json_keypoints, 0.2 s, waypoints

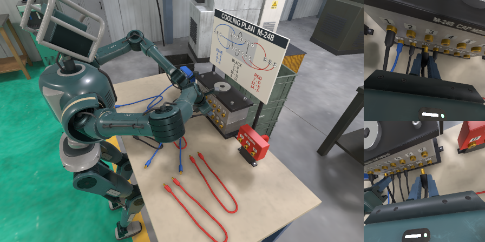R 554 -198 192, 57 15 -81, 1 -99 -17, 16. L 590 -21 138, 57 1 -82, 0 -100 -1, 16. Base. Camera 107 -826 808, 32 67 -67, 90 -43 1
{"right": {"points": [484.8, -215.7, 288.8, 553.5, -180.4, 195.1, 553.9, -216.2, 189.0]}, "left": {"points": [521.2, -21.8, 236.5, 590.1, -39.2, 138.1, 590.1, -2.8, 138.4]}, "base": [0.0, 0.0, 0.000]}

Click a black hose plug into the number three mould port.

{"right": {"points": [484.7, -215.8, 288.9, 553.3, -188.3, 193.9, 553.6, -208.4, 190.4]}, "left": {"points": [533.2, -22.4, 236.5, 602.3, -31.9, 138.4, 602.4, -11.5, 138.6]}, "base": [0.0, 0.1, 0.000]}
